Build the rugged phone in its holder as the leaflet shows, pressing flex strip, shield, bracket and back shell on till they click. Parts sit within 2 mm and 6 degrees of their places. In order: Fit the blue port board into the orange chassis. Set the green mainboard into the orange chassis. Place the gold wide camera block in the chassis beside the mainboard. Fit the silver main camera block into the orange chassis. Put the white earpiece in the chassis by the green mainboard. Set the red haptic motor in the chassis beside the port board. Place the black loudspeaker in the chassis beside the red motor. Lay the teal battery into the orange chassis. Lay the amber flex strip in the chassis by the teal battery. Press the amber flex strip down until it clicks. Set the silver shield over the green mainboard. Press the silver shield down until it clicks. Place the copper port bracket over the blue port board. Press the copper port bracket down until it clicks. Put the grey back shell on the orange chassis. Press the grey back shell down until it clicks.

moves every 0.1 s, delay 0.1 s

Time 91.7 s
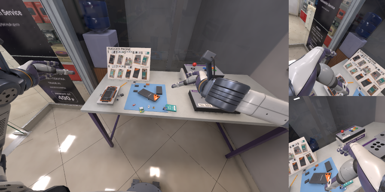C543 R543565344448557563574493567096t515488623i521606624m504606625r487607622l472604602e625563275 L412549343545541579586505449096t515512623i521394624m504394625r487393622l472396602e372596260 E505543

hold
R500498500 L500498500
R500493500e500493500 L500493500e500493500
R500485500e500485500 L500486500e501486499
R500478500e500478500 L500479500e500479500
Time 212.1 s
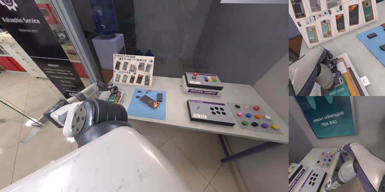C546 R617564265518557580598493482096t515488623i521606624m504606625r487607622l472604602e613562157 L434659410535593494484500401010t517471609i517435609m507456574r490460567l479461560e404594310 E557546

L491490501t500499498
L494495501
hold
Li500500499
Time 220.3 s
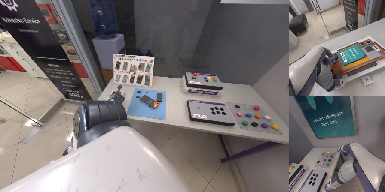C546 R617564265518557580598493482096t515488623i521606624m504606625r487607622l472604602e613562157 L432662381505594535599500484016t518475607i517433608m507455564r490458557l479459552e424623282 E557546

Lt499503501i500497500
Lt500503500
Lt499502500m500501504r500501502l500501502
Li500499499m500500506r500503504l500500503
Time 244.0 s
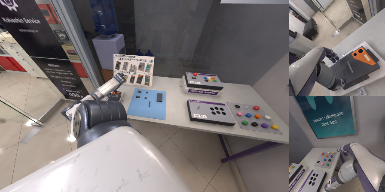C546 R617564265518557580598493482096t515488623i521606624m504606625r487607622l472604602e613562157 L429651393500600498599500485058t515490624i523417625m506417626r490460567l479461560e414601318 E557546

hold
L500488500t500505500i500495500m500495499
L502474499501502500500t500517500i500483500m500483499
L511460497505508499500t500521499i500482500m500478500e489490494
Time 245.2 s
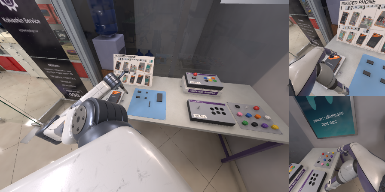C546 R617564265518557580598493482096t515488623i521606624m504606625r487607622l472604602e613562158 L462619385540588526555499417096t515512623i524394624m506394625r490460567l479461560e404603291 E557546

L544478490510535479500
L543479491507535478500e499499491
L541480492504533477500e506507503
L536482494502528479500e508508512
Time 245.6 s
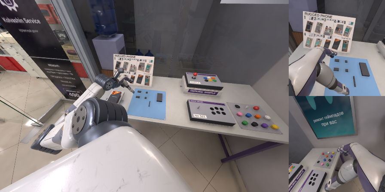C546 R617564265518557580598493482096t515488623i521606624m504606625r487607622l472604602e613562158 L481610380572569506509499400096t515512623i524394624m506394625r490460567l479461560e405605287 E557546

L529485496500523484500e506505517
L517491498500513490500e504502512
L506497500500505496500
L500500500
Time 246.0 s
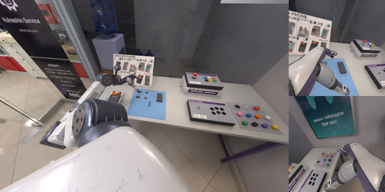C546 R617564265518557580598493482096t515488623i521606624m504606625r487607622l472604602e613562157 L489605377581558490487500401096t515512623i524394624m506394625r490460567l479461560e406606291 E557546

hold
hold
hold
hold
hold
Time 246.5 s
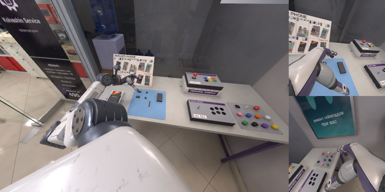C546 R617564265518557580598493482096t515488623i521606624m504606625r487607622l472604602e613562158 L489605378581558489487500401096t515512623i524394624m506394625r490460567l479461560e406606291 E557546

hold
hold
hold
hold
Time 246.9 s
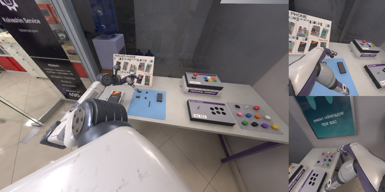C546 R617564265518557580598493482096t515488623i521606624m504606625r487607622l472604602e613562158 L489605378581558489487500401096t515512623i524394624m506394625r490460567l479461560e406606291 E557546

hold
hold
hold
hold
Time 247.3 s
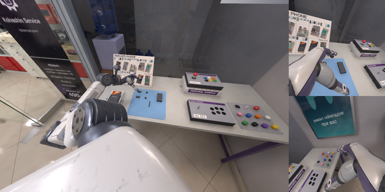C546 R617564265518557580598493482096t515488623i521606624m504606625r487607622l472604602e613562158 L489605378581558489487500401096t515512623i524394624m506394625r490460567l479461560e406606291 E557546

done
